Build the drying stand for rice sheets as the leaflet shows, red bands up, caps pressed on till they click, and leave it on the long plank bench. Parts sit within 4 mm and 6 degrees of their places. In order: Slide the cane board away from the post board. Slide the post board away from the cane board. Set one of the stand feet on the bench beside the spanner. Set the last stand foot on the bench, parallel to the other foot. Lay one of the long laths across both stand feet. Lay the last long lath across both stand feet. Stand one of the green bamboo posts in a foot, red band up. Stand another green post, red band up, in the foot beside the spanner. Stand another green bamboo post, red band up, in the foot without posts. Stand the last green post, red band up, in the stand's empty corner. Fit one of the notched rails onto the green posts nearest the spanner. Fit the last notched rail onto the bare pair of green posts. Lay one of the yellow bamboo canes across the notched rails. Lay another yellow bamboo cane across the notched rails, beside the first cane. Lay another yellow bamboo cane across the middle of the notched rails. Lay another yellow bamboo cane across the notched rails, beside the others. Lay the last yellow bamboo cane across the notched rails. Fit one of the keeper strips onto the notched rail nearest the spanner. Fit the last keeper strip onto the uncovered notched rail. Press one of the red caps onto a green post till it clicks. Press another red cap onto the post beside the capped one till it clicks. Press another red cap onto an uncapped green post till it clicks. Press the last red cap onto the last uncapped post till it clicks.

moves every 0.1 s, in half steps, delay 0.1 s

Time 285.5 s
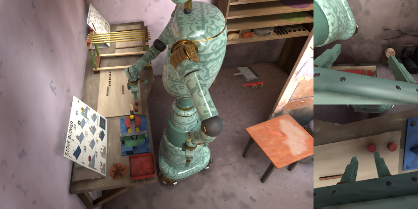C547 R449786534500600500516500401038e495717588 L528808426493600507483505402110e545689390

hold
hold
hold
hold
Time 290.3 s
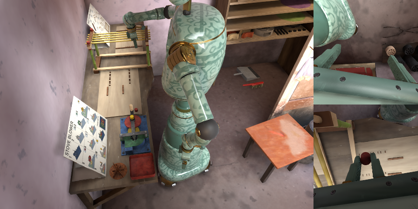C547 R450736620510599500522498402023e514683639 L525808424493600507481505402110e541689387

R510470600501492502500
R513470600501492502500
R515472601501492502500
R519474599502490503500
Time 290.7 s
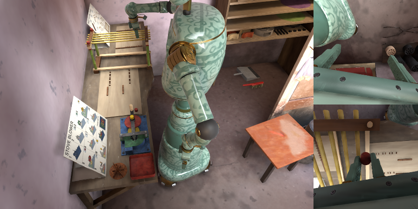C547 R453730643509600500528498404023e520676644 L525808424493600507481505402110e541689387

R522474600502488503500
R526474599500488504500
R527476596500486504500e518486506
R531478596501484506500e515490505
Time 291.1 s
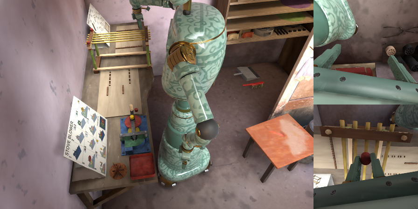C547 R458724665506600501537498407023e524671646 L525808424493600507481505402110e541689387

R535482594500482507500
R535486587499480506500
R533494572500480504500
R522508543502484503500
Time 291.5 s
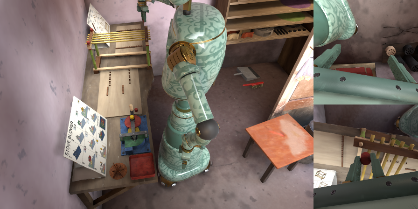C547 R465721685501600499550499413023e526668647 L525808424493600507481505402110e541689387

R509516518503490501500
R502512503
hold
R499500498
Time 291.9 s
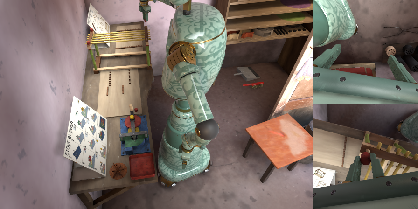C547 R468723689500600501555500417023e527669647 L525808424493600507481505402110e541689387

hold
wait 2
R499506498498500501500
R498514497
R500518496
